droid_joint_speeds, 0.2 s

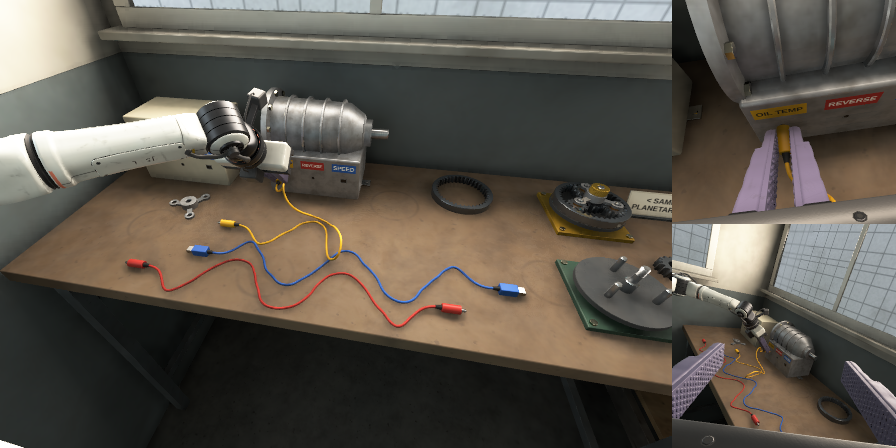R joints 0 50 62 117 -46 90 -34, 315 -335 1205, 50 86 -7, 86 -49 14, 128. L joints 84 53 -89 92 -128 59 56, 668 326 913, 67 8 -74, 12 -99 0, 13. Torso joints 320. Base. Head 18 42. Camera 148 25 1296, 71 23 -67, 30 -95 0

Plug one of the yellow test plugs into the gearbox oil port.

[0.00, 0.00, -0.01, 0.00, -0.01, -0.01, 0.00, 0.00, 0.00, -0.07, 0.01, -0.15, 0.04, -0.04, -0.08, 1.00, 0.000, 0.000, 0.000, 0.00, 0.00, 0.00]
